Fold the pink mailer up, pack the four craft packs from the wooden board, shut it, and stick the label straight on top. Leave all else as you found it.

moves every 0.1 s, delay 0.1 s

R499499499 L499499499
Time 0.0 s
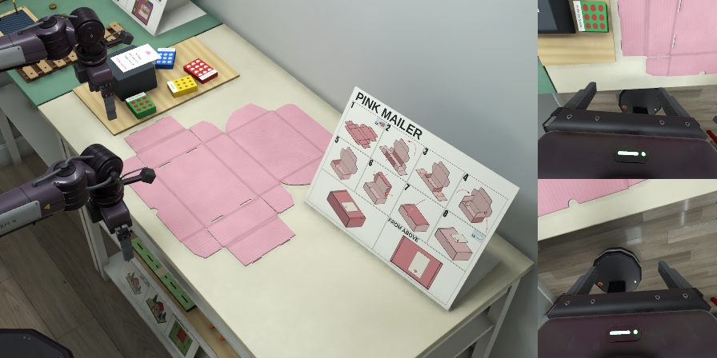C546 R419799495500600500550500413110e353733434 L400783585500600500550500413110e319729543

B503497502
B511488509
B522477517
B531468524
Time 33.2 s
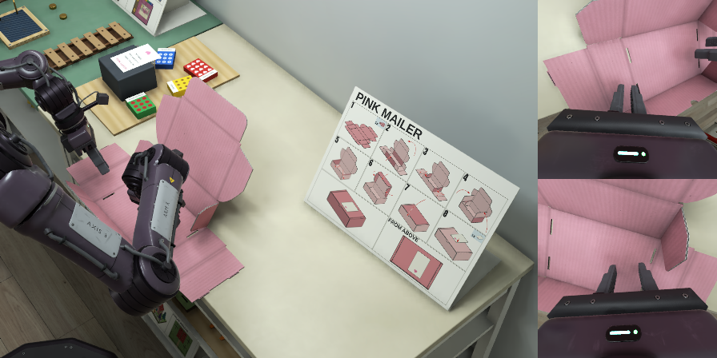C546 R442811518511596526589503454046e449738423 L400809555541589479531465412006e301746550

R498511516502491497500 L472500513491485501495
R499511509502494499500 L468500509491485501500
R499510502 L462500501492486501500
R499509499 L459501486496491501500e467485475
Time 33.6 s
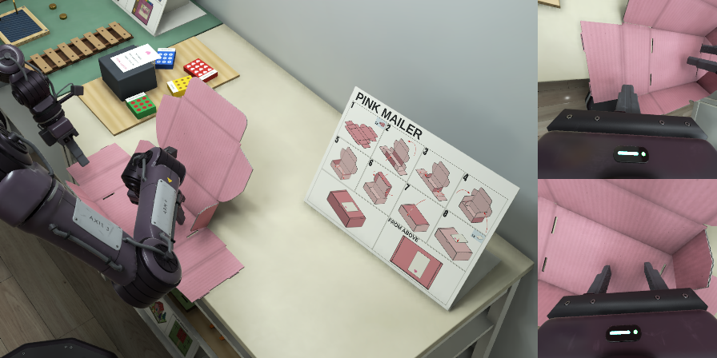C546 R441815523511595528593500464060e449738427 L389809560544587477549455425000e290741547

R499508498 L461502472e468484469
R500507498 L476504466
R501507499 L494505465500500500500
R501509499 L511505469
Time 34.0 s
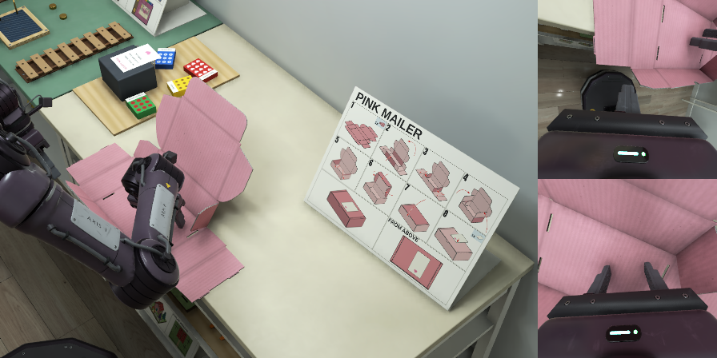C546 R441818523511595529593500464060e449739427 L373810548546586477555453431000e276735535

R501512499 L521505476
L517503487
hold
L501500500
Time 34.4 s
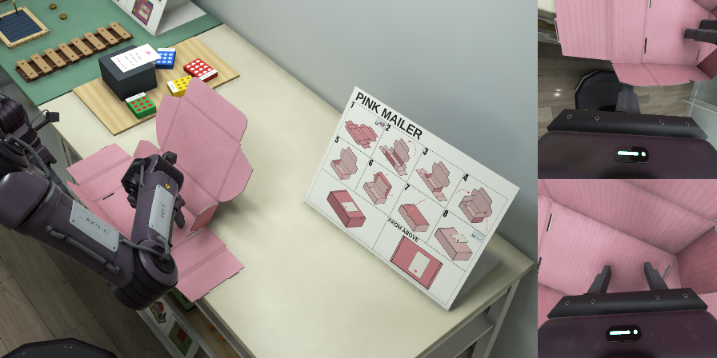C546 R441818523511595530593500464060e449739428 L379812540545586477555453431000e279738530

hold
L502500501
L511502504499498501500
L520503507498497502500
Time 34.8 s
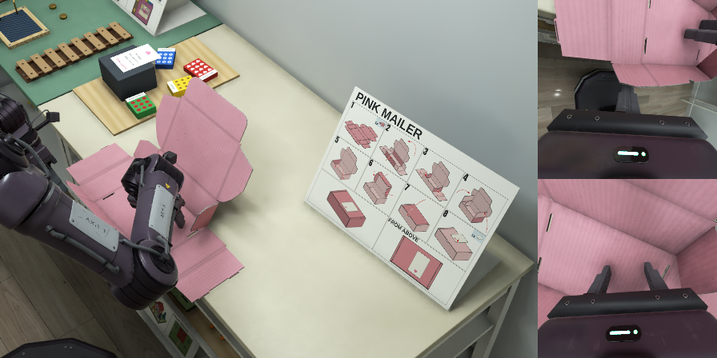C546 R441818523511595529593500464060e449739428 L380812540545586477555453431000e279738531

L523496510496499504500
L523489510495502506500
L524487506495504506500e535510538
L525487501495505506500e534503544
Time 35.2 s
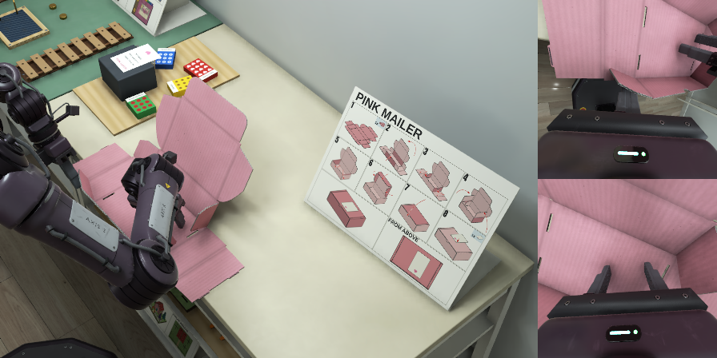C546 R441818523511595529593500464060e449739428 L390810543540587472558452434000e290745538

L524489494496504506500e533499540
L524492487496503504500e529498531
L521497481497502502500e521497522
L516501477e514500509
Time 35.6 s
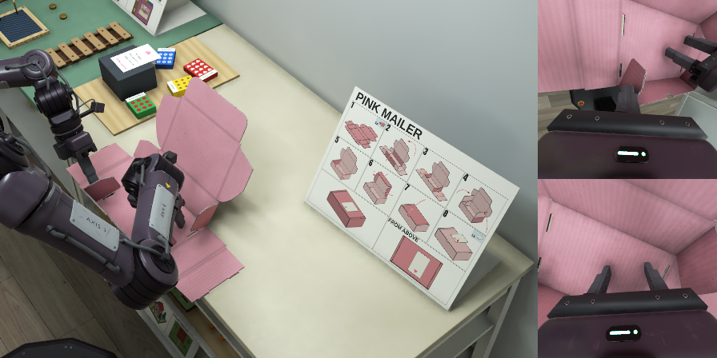C546 R441818523511595529593500464060e449739428 L400806540532588465558453434000e304745554

L511505474
L507508474
L503506484
L500501497
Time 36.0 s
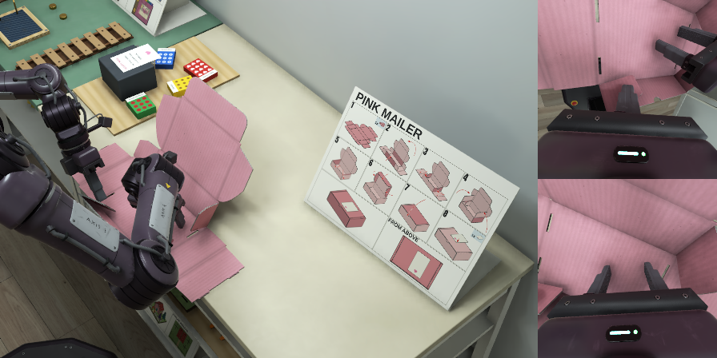C546 R441818523511595529593500464060e449739428 L404808529531588464558452434000e308747555

L498496512
L496493525e498489517
L497495532e499485524
L500499535e502488520
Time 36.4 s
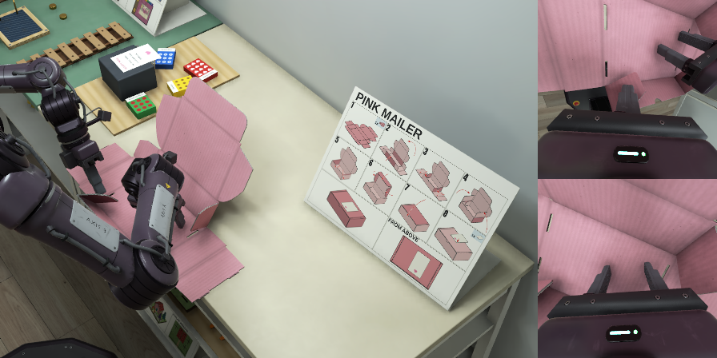C546 R441818523511595529593500464060e449739428 L403806536532588465558452434000e307745557

L502503537
L503505541e508489518
L503504546e509485522
L503502551e512487519
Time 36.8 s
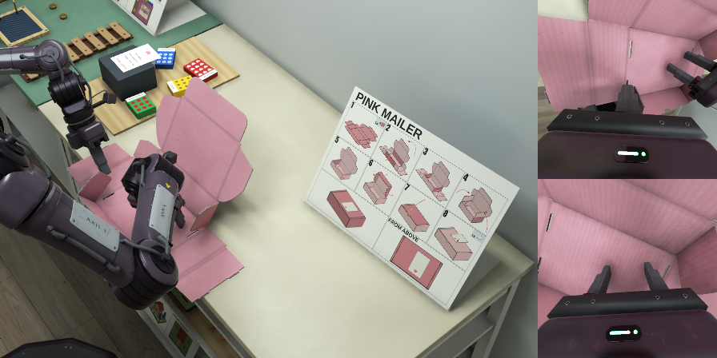C546 R441818523511595529593500464060e449739428 L403808553532588464558452434000e309740566

L504502551e514486519
L507501549501500500500e517485520
L515501542502499499500
L522501533502498498500
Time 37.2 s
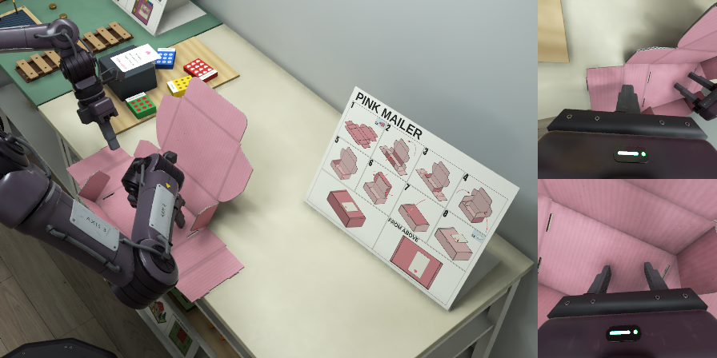C546 R441818523511595529593500464060e449739428 L406808575532588465558452434000e316733574

L528501526502498498500
L530501521501498497500
L529504506496499493500
L526506490491499489500
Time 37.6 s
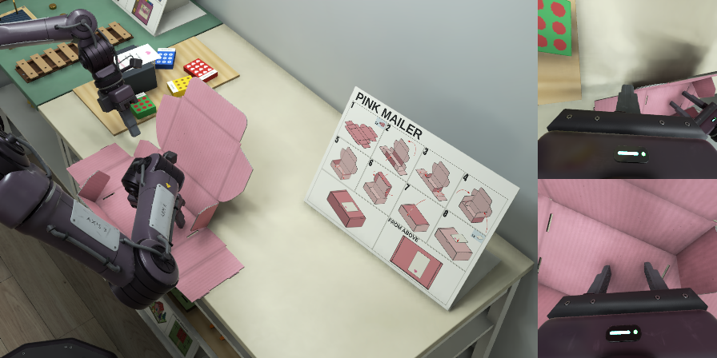C546 R441818523511595529593500464060e449739428 L418809586537586466557450435000e327733577

L518509479489499488500
L509509475489498488500
L496504476493498491500
L487497479498497494500
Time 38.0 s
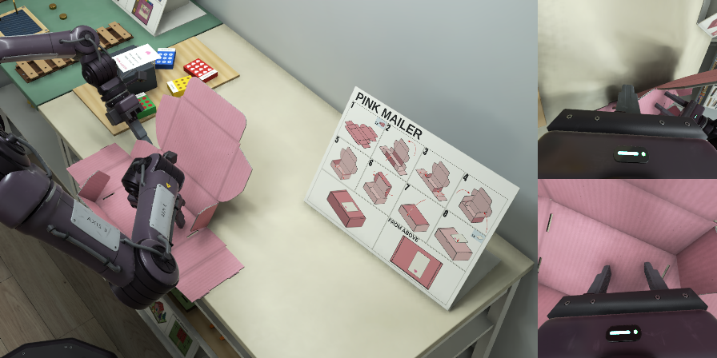C546 R441818523511595529593500464060e449739428 L424812578550574455549433444000e331737573

R500512499 L485494479503495496500e457511482
L489492479508492496500
L496490479512490496500
L501490479515490497500
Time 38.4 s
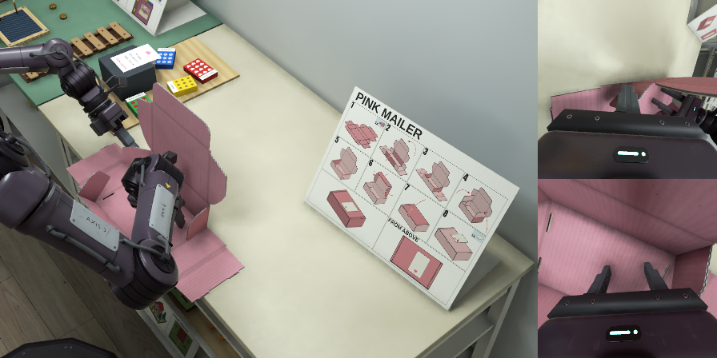C546 R441818523511595529593500464060e449739428 L419809569561571465548432445000e313741566

L506491479516492499500
L510492478515494502500
L516496478512496504500
L521500480509498505500
